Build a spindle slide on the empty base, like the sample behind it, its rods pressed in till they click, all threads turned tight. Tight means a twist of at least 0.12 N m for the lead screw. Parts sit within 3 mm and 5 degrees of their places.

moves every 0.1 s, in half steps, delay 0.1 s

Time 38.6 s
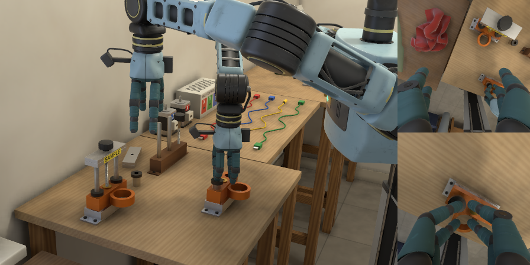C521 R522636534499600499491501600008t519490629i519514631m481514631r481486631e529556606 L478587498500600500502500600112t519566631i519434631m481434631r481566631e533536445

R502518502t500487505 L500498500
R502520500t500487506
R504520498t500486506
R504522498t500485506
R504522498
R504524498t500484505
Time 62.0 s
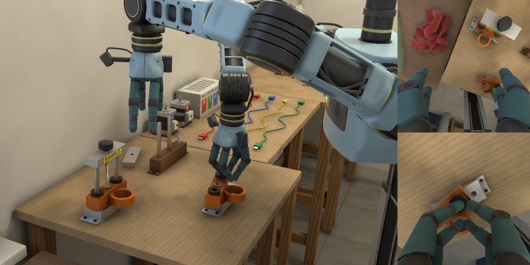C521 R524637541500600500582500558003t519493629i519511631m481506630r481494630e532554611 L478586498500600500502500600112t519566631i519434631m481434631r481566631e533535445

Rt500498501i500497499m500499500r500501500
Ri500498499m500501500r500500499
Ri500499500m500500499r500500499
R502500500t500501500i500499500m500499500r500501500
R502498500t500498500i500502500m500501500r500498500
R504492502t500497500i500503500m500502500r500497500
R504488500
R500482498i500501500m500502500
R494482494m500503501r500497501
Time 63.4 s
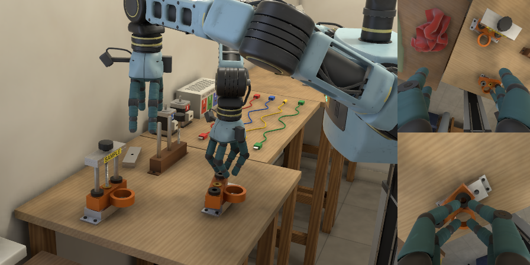C521 R522634539501600500582499558012t519487631i519515632m481513631r481487631e532552610 L478587498500600500502500600112t519566631i519434631m481434631r481566631e533535445

Rt500499500r500499500
hold
Rt500501500i500498499m500499500r500501500
Rt500507498i500489496m500491497r500508497
Rt500503500i500497500m500497501r500503501
Rt500508497i500487495m500488496r500512496
Rt500499501i500502501m500502501r500498501
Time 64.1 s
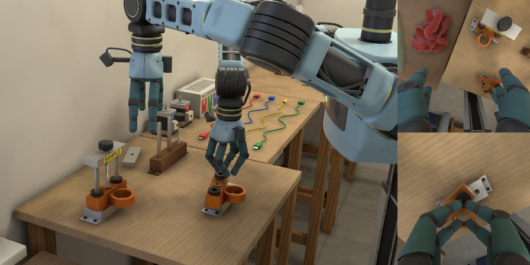C521 R522634539500600500582499558003t519490630i519509630m481509630r481490630e532552610 L478587498500600500502500600112t519566631i519434631m481434631r481566631e533535445

R500502500r500497501
R498506500i500505502
R498510500r500498501
R498512500
R500512500
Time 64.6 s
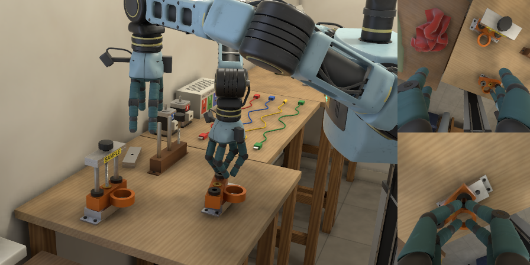C521 R522635539500600500582499558005t519490631i519511631m481511631r481489631e531553610 L478587498500600500502500600112t519566631i519434631m481434631r481566631e533535445

R502514500
R502518502t499499500
R504522502
R504528502t499497501
R504532502
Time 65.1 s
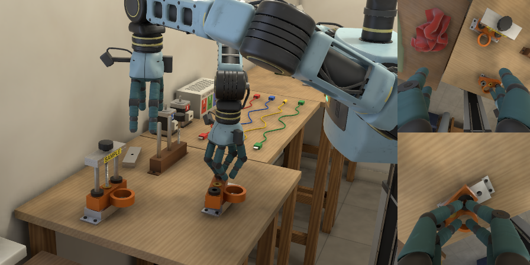C521 R522636539499600500582500558004t519490630i519510630m481511631r481489631e531553609 L478587498500600500502500600112t519566631i519434631m481434631r481566631e533535445

R504536502t500498501m500499500r500501500
R504536502t500503499i500496499m500493497r500507497
Rt500507498i500488496m500486494r500514494
R502528502t500512495i500481491m500481490r500520489
Rt500509497i500486494m500488494r500513493
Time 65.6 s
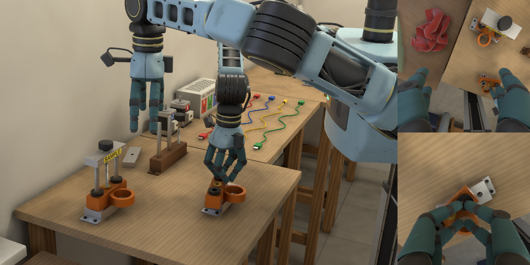C521 R522638539498600501582501558000t518491629i519507628m481506629r481494629e530554609 L478587498500600500502500600112t519566631i519434631m481434631r481566631e533536445

Rt500506499i500491496m500489495r500511494
Rt500505500i500489495m500488494r500512494
Rt500505500i500488494m500487493r500514493
R508520505t500506499i500486493m500486492r500515492
R506514504t500507498i500486492m500485491r500516491
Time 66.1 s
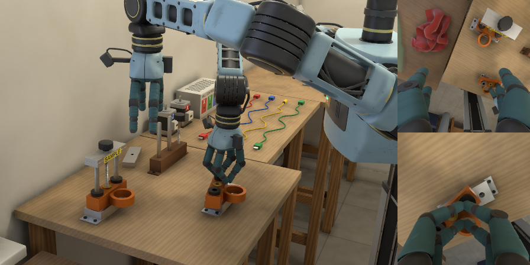C521 R521638538498600501582501558000t518494626i519505628m481506629r481495629e530554609 L478587498500600500502500600112t519566631i519434631m481434631r481566631e533535445

R506508504t500508498i500485492m500484491r500517491
R504502502t500509498i500484491m500483490r500518490e500498498
R504496500t500509497i500483490m500483489r500518489
R502492498t500506497i500487492m500486491r500515491
R500486498t500493503i500508503m500508502r500492502
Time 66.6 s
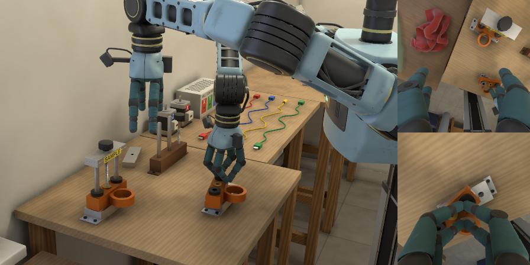C521 R521638538500600501582500558000t519494628i519505628m481505628r481495629e531554608 L478587498500600500502500600112t519566631i519434631m481434631r481566631e533536445

R500478498t500493503i500509503m500508503
R502472500t500494503
R504468500i500504502
R502474500m500501501
R502484500t500501500r500500501
